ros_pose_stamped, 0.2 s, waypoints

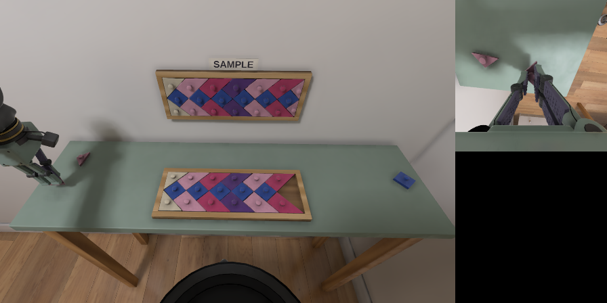R 552 467 54, 1 1 -100, -99 -13 -1, 10. Base. Camera 235 2 510, 67 2 -74, 3 -100 0
pose: {position: {x: 0.5520, y: 0.4666, z: 0.0541}, orientation: {x: -0.752, y: 0.659, z: -0.001, w: 0.004}}
gripper: {position: 0.0104}
base: {forward: 0.0000, left: 0.0000, turn_left: 0.000}

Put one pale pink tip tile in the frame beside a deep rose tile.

pose: {position: {x: 0.5536, y: 0.4152, z: 0.0667}, orientation: {x: -0.785, y: 0.619, z: 0.002, w: 0.001}}
gripper: {position: 0.0000}
